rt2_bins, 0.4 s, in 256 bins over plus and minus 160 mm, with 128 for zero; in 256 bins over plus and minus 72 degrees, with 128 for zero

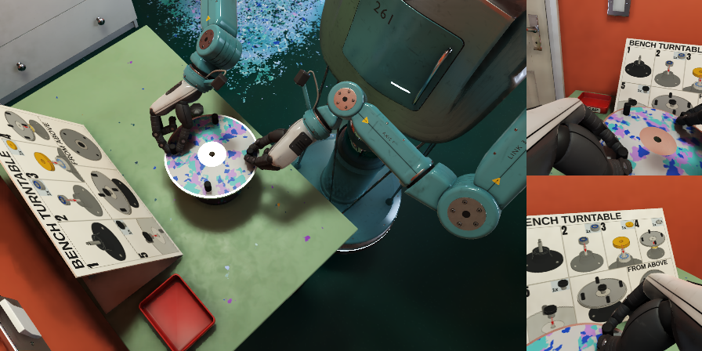R 505 -203 137, 44 52 -73, 77 -64 0, 2, tips 15 35 123, 16 58 125, 6 45 63. L 392 -83 138, 34 -63 -69, -88 -47 -1, 1, tips 16 -35 124, 17 -58 125, 7 -45 63. Base. Camera 666 201 899, -31 -28 -91, -73 68 4

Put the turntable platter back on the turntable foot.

0 128 128 114 128 128 128 255 128 128 128 128 128 128 128 128 128 127 128 114 128 128 128 255 128 128 128 128 128 128 128 128 128 128 128 128
